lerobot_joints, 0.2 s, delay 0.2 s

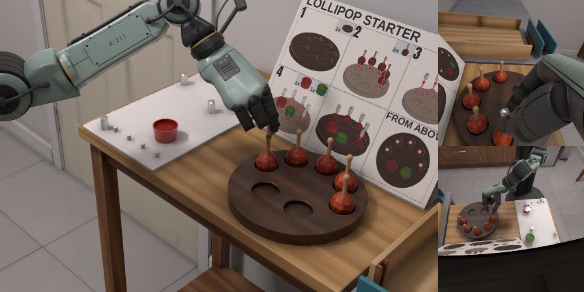R joints 51 29 89 -33 -86 83, 436 -601 967, 34 -30 -89, -67 -75 0, 2, tips 20 42 149, 21 72 151, 8 53 80, -13 50 71. Torso joints 660. Camera -548 -942 1602, 76 34 -56, 42 -91 2
{"j1.pos": 50.9, "j2.pos": 29.1, "j3.pos": 88.6, "j4.pos": -32.6, "j5.pos": -85.8, "j6.pos": 83.0, "grip.pos": 1, "thumb_x.pos": 19.6, "thumb_y.pos": 41.7, "thumb_z.pos": 148.7, "index_x.pos": 21.4, "index_y.pos": 71.9, "index_z.pos": 150.6, "middle_x.pos": 8.4, "middle_y.pos": 52.8, "middle_z.pos": 79.8, "ring_x.pos": -13.3, "ring_y.pos": 50.4, "ring_z.pos": 70.9, "t1.pos": 660.1}

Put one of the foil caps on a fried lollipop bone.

{"j1.pos": 50.8, "j2.pos": 28.1, "j3.pos": 87.0, "j4.pos": -33.0, "j5.pos": -84.0, "j6.pos": 84.8, "grip.pos": 0, "thumb_x.pos": 20.5, "thumb_y.pos": 47.6, "thumb_z.pos": 147.2, "index_x.pos": 22.0, "index_y.pos": 66.6, "index_z.pos": 148.9, "middle_x.pos": 8.4, "middle_y.pos": 52.8, "middle_z.pos": 79.6, "ring_x.pos": -13.3, "ring_y.pos": 49.6, "ring_z.pos": 71.3, "t1.pos": 660.1}
